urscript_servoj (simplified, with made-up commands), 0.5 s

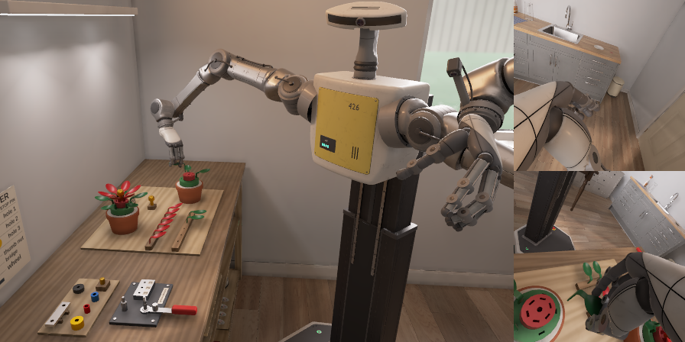R joints 49 102 -115 63 -9 76 25, 313 -721 206, 4 -4 -100, 7 100 -3, 15, tips 15 32 136, 25 78 136, 6 48 125, -12 67 132. L joints 1 75 49 130 -113 100 -72, 456 450 547, 68 -37 -63, -37 -92 13, 104, tips 9 10 133, 25 -112 135, 6 -113 135, -11 -113 131. Torso joints 828. Base. Camera 986 729 785, -56 -74 -37, -80 60 2
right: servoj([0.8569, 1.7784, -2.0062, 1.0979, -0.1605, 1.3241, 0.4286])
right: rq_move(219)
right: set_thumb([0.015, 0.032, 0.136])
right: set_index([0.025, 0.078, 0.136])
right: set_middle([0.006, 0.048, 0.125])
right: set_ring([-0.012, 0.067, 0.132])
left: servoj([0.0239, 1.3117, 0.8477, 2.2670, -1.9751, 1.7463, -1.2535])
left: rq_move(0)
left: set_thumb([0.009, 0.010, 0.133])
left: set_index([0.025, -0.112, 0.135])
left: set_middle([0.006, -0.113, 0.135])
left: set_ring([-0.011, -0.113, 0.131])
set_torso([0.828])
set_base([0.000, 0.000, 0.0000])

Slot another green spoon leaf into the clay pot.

right: servoj([0.7445, 1.7911, -2.0253, 1.0586, 0.1191, 1.2452, 0.5447])
right: rq_move(255)
right: set_thumb([0.016, 0.039, 0.134])
right: set_index([0.026, 0.074, 0.135])
right: set_ring([-0.012, 0.066, 0.131])
left: servoj([0.0247, 1.3129, 0.8465, 2.2665, -1.9750, 1.7462, -1.2528])
set_base([0.000, 0.000, 0.0004])
